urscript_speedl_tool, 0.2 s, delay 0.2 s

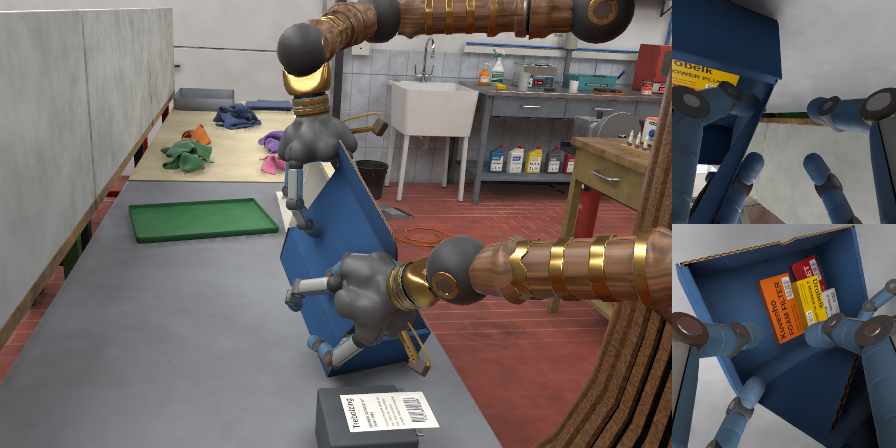R 4 336 994, 19 98 -5, -61 7 -79, 63, tips 0 -41 178, 40 0 179, 5 41 178, -42 0 179. L 3 433 838, -57 55 61, -13 68 -73, 66, tips 0 43 179, 47 3 179, 1 -42 179, -43 0 179. Base. Camera 558, 2 33 95, 100 -6 0

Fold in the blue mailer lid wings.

speedl(in_tool([-0.027, -0.003, -0.003, -0.16, 0.07, -0.04]), a=5) # right
rq_move(196) # right
set_thumb([0.000, 0.000, 0.000]) # right
set_index([0.005, 0.004, 0.000]) # right
set_middle([0.000, 0.000, 0.000]) # right
set_ring([0.000, 0.000, 0.000]) # right
speedl(in_tool([-0.012, 0.024, -0.020, 0.02, 0.02, 0.07]), a=5) # left
rq_move(148) # left
set_thumb([0.000, 0.011, 0.000]) # left
set_index([0.014, -0.002, -0.001]) # left
set_middle([0.000, -0.019, 0.000]) # left
set_ring([-0.012, 0.000, 0.000]) # left
set_base([0.000, 0.000, 0.00])
